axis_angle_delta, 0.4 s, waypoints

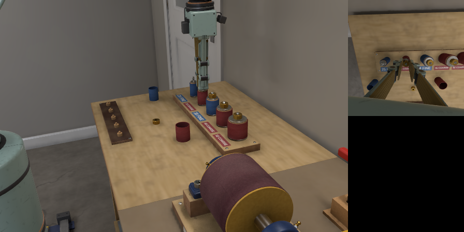R 154 -725 908, 0 0 -100, -99 17 0, 23. Base. Camera -930 -314 1300, 88 -24 -41, -29 -95 -6

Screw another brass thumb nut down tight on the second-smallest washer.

position: 0.0 0.0 0.0; rotation: -0.01 0.00 -1.00 33.9; gripper: 1.1
base: 0.0 0.0 0.0
